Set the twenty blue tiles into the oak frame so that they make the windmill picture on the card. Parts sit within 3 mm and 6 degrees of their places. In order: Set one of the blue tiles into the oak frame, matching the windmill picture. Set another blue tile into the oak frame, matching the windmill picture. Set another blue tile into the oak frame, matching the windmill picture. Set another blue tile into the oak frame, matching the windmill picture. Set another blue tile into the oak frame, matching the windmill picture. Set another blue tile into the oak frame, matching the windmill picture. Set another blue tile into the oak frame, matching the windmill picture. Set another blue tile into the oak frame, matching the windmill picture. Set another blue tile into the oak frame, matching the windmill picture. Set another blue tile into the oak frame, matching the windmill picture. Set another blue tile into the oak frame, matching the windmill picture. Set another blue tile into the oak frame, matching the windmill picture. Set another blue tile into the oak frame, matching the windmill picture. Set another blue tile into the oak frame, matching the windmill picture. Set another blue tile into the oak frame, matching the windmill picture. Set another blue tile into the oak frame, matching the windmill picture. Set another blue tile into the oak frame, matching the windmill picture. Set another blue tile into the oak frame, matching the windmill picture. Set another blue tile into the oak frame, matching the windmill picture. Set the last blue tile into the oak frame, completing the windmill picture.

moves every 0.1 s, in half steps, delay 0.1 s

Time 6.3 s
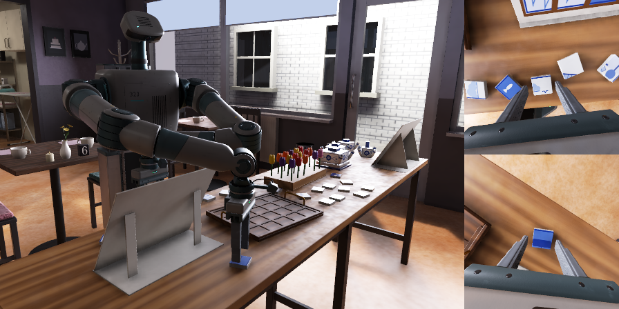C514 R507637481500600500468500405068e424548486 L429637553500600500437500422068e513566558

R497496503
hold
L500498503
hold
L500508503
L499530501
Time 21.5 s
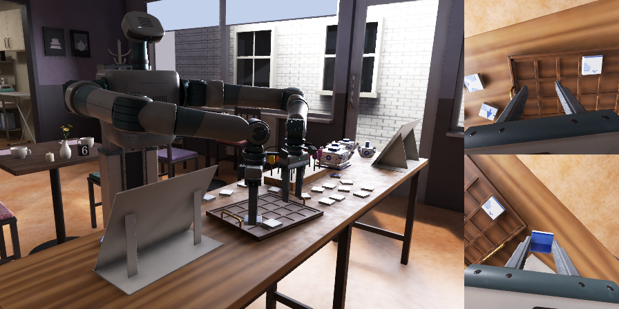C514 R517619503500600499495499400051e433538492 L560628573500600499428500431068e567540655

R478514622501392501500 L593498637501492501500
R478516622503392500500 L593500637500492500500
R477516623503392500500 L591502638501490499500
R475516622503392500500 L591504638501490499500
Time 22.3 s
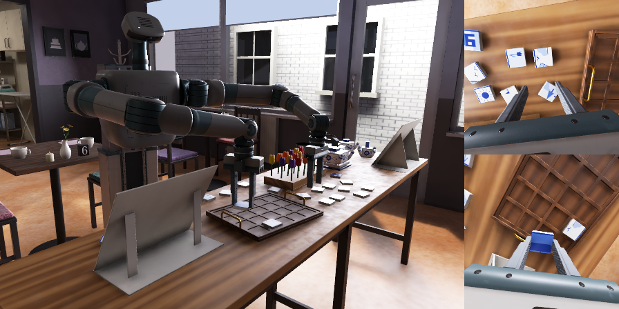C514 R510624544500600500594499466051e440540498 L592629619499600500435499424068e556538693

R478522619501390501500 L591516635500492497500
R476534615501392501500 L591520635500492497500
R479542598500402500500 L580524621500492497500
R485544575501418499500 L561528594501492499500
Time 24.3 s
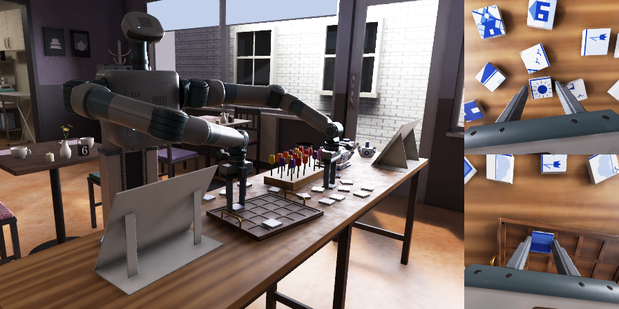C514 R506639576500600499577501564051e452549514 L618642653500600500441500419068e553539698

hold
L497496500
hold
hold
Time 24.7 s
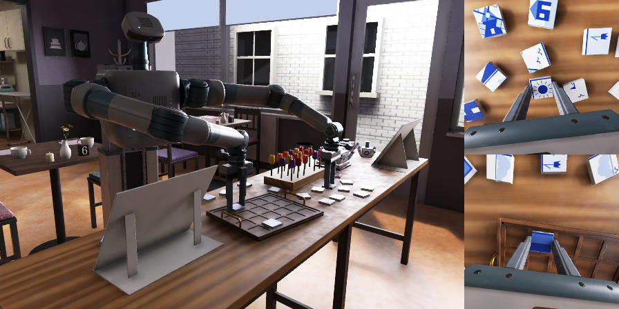C514 R505639576500600499577501564051e452549514 L618642654500600500441500419051e553539698

hold
R497500503501500499517
hold
hold
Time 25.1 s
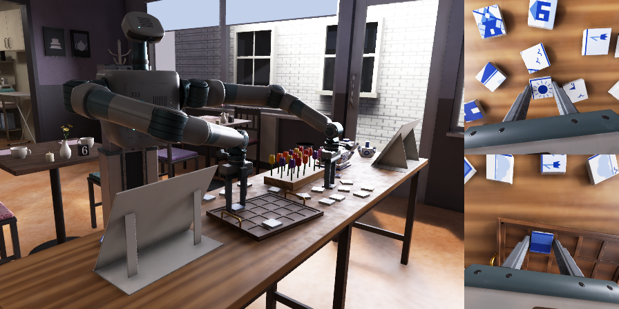C514 R506639576500600500577500564068e452549514 L618642654500600500441500419051e553539698

hold
R497494500 L497492500
R497474500 L497474500
R494450497 L494454497500502500500
R484420485500508500500 L480440477500510500500
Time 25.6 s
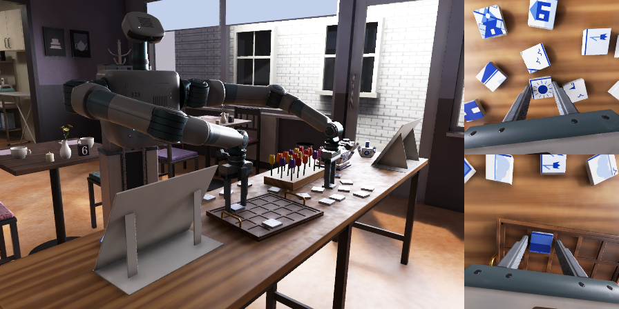C514 R505639576500600500577500564068e452549514 L618642654500600500441500419051e553539699

R467402468500520500500 L462436454500520500500
R443394438500532500500 L442442422501532501500
R422400414500540500500 L426454401501540501500
R408414394501546501500 L417468390501544501500
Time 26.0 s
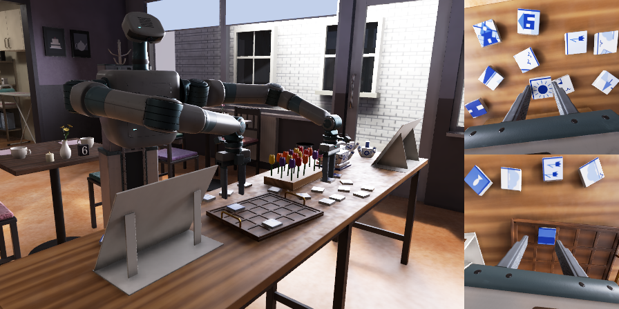C514 R501624572501600500582500557068e448539507 L613632648501600500433500425051e552537701

R398426387501548501500 L413476386500546500500
R393438383501550501500 L413482389500546500500
R391446380500548503500 L412486387499546501500
R388452377500548503500 L413488386499546501500
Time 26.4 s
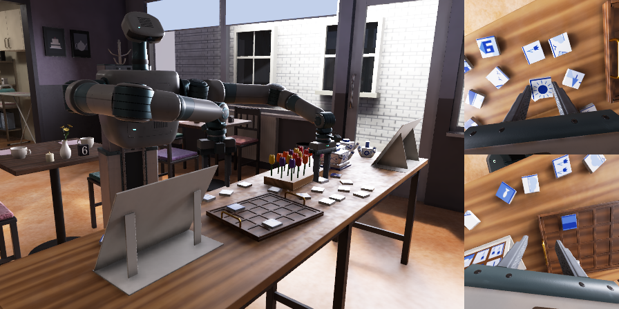C514 R485611553501600500595499532068e430530489 L599628629501600501416501446051e554538698

R389458376500548503500e353466421 L413490386499546501500e531508435
R386464376500550503500e344468430 L413492386499548501500e532504428
R388466375499550501500 L413492386500548500500e534506418
R385470375499550501500 L413496386500548500500
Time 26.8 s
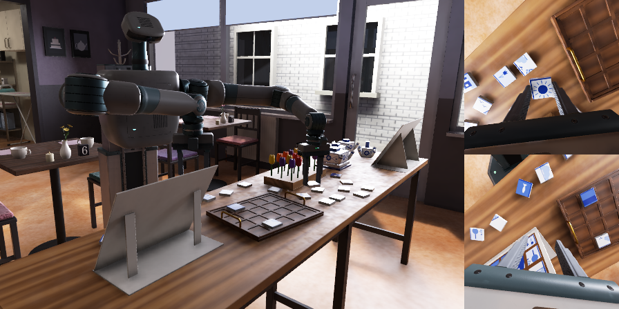C514 R467603533501600500600499505068e405524475 L585626609500600500405500470051e558539688

R385474375499548501500 L413496386500546500500
R385478375500548503500 L413498386499546501500
R386482373500548503500e329494485 L413500386499546501500
R386486373501548501500 L413502386499546501500
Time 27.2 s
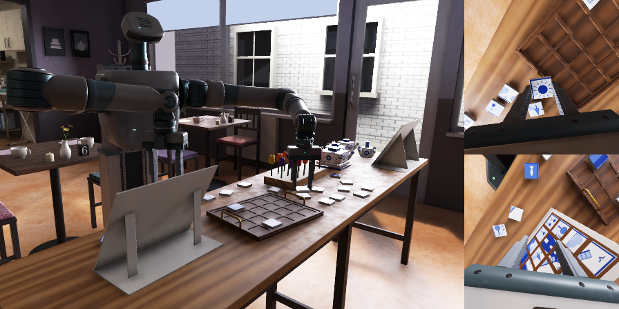C514 R448599511501600500597499476068e375522468 L570626590500600500400500498051e563541673

R386488373500548500500 L413502386500546500500
R385494375499548501500 L413502386500546500500
R386498373499548501500e360512525 L413504386500546500500e505514370
R386504376499548501500e373512529 L415506384499546501500e499512367
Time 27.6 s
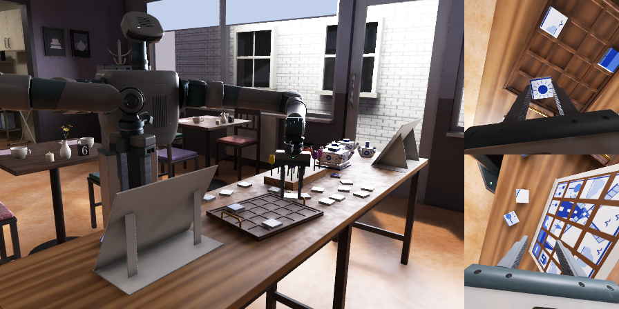C514 R429597490501600501586500450068e346523469 L556627571500600501403500525051e566544653

R388510375499548501500e384516532 L413508386497546500500e492512366
R389518376499548501500e398520534 L415510387497546500500e484514369
R389530376499548501500e411522533 L415512387499548499500
R393550383499548501500 L416516389500548500500
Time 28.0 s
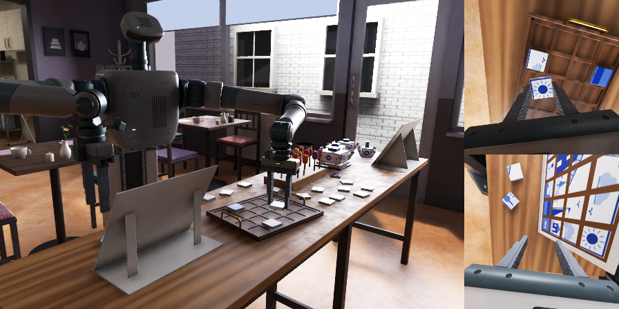C514 R410598468500600501569500428068e325525474 L541628551500600500413500550051e566546631

R402568394499548501500 L419522391500546500500
R430576423497540500500 L435528413497538500500
R457570455497532500500 L453528437497530500500
R483548483 L476520468
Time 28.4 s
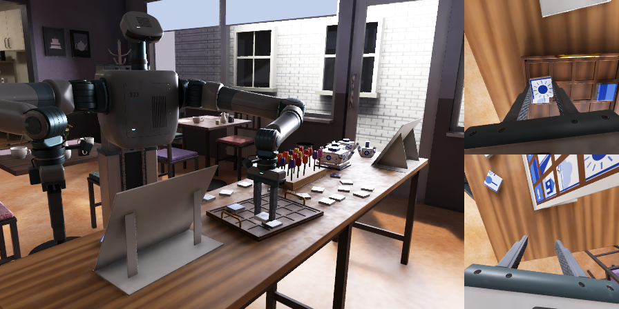C514 R393609450500600502546501411068e314530479 L528632532500600501430499571051e560550610

hold
hold
R501498501499502501500
hold
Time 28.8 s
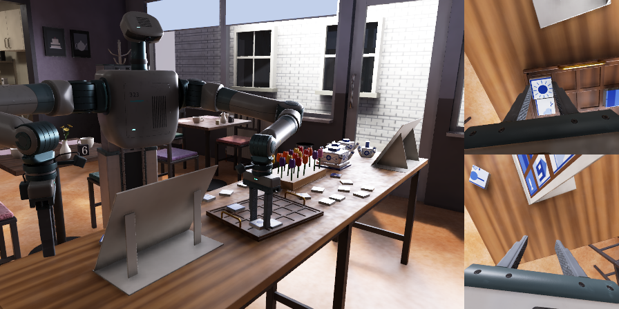C514 R391615447500600500539500408068e313532479 L525635528500600500435500576051e558551605

L499498501
hold
hold
R501496504 L500498503500502500500
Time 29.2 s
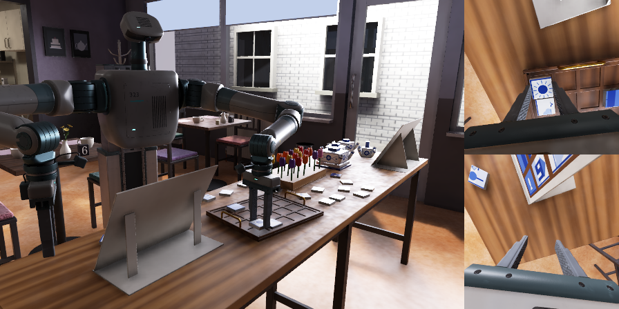C514 R391615447500600500539500408068e313532479 L524635528500600500435500576051e558551605

R503496506 L501498504
R504496504
hold
L501498504
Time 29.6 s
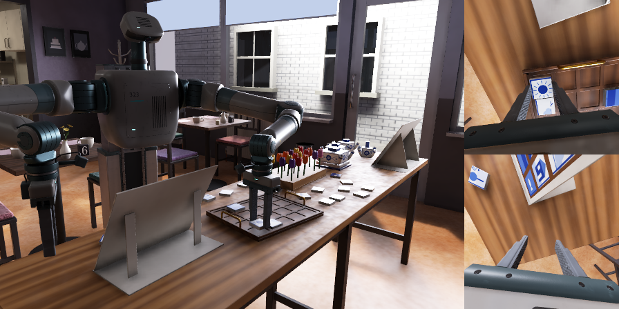C514 R392615447500600500539500408068e314532479 L525635528500600500436500577051e558551605

hold
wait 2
L500512503494500486500
L499522504489500475500
L492522503
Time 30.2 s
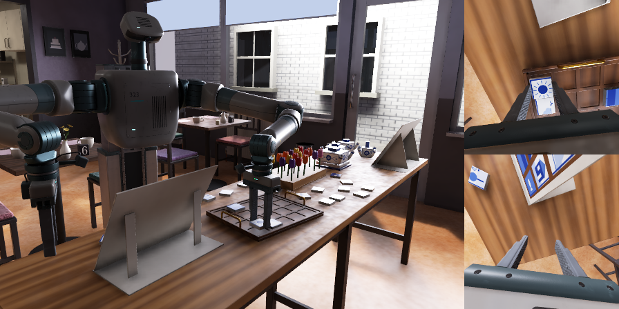C514 R392615447500600500539500408068e314532479 L525635528501600500436501577051e558551605

L486512503494500492500
L490508501504500510500
R501498504 L496512501510500521500
L499510501510500521500
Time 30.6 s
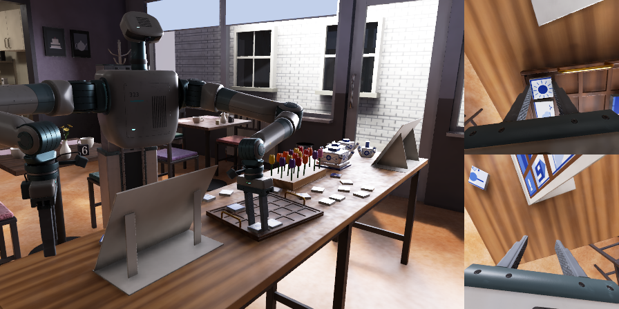C514 R392615447500600500539500408068e314532479 L524638528510599496436510576051e557553604

L499506501506500514500
hold
hold
hold
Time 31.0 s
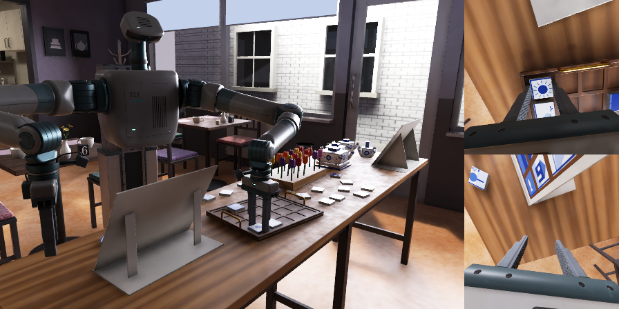C514 R392615448500600500539500408068e314532479 L524639528500600500436500577051e557554605

hold
L497502503500500500510
L497502503500500500503
L501492499
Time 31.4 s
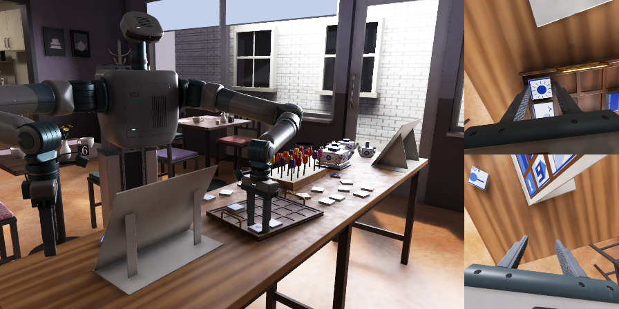C514 R392615448500600500539500408068e314532479 L523640529500600501436500577060e557554605

L501476499e503482497
L500456503
L500438503
L503430517500486500500
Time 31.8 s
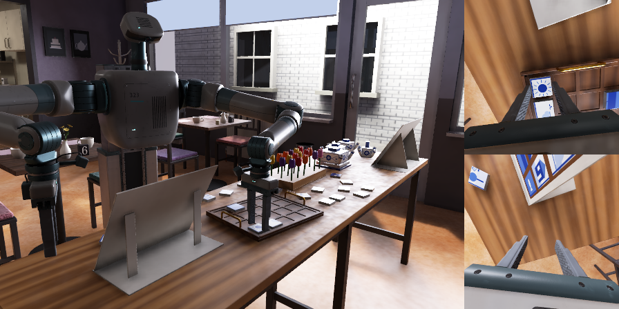C514 R392615448500600500539500408068e314533479 L523635528500600500436500577054e557552604

L510430541500462500500
L520438576500432500514
L529450605500404500500e534474599
R500496503 L533460623500384500500
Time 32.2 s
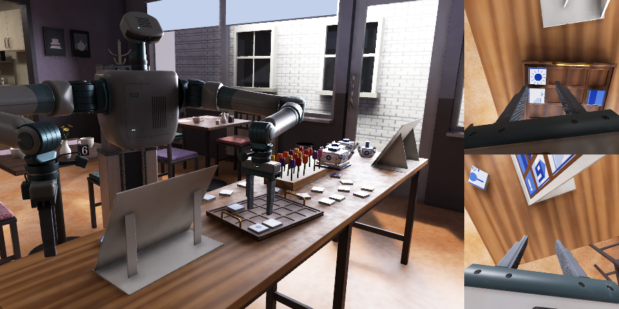C514 R392615448500600500539500408068e314533479 L525624536501600500419500559068e560546610

L535468630500374500500
L535474633501372501500
L533480634500372503500
L533482634501372501500
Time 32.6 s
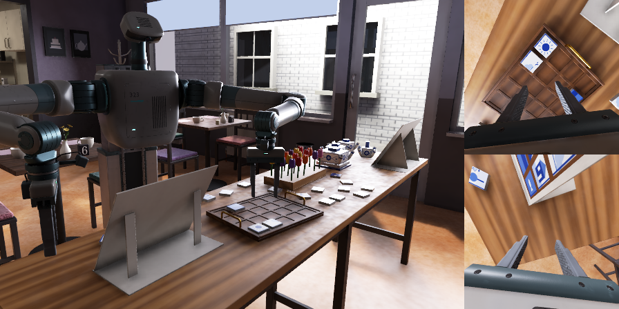C514 R392615448500600500539500408068e314532479 L531619557501600500400501491068e566544631

L533484634501372501500e499488640
L533484634501372501500e491482640
L535486636501372501500
L532488621500384500500
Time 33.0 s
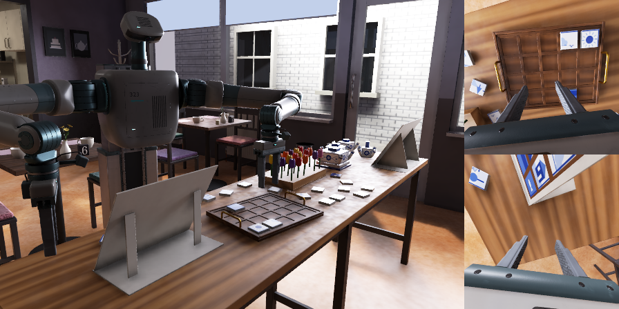C514 R392615448500600500539500408068e314532479 L537616579500600500434500425068e566542656

L526490599500404500500
L514494565500434500500
L509496534501464501500
L501498513
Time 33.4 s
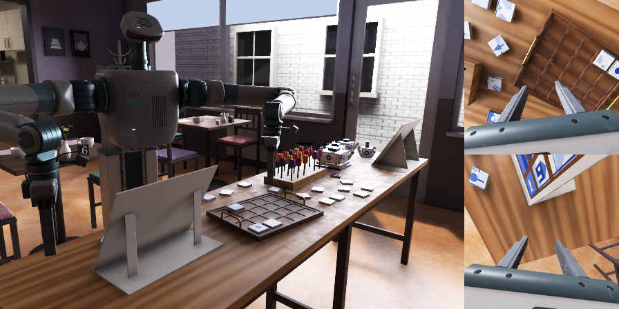C514 R392614448500600500539500408068e314532479 L541615595500600499482499402068e562540677

hold
hold
hold
hold
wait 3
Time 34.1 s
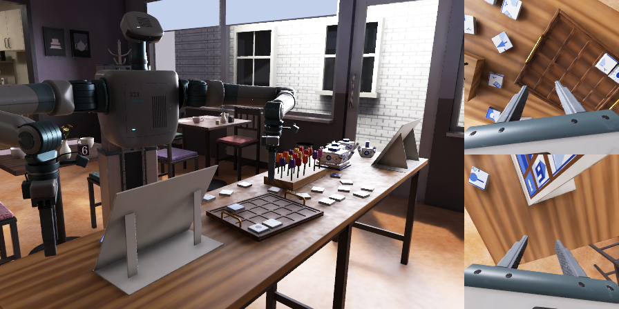C514 R392615448500600500539500408068e314532479 L541615596500600500484500401068e562540678

hold
L497498500 B499502499
B497507498
B494514495
L501500504 B492523492
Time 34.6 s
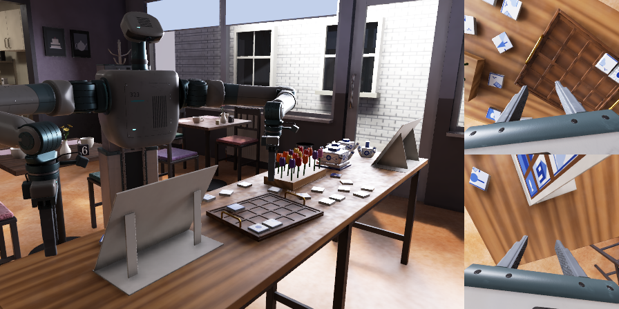C514 R392615449500600501538500408068e314532480 L542615596500600500484500401068e563540678

B489531489
B486538487
B483545485
B481551482
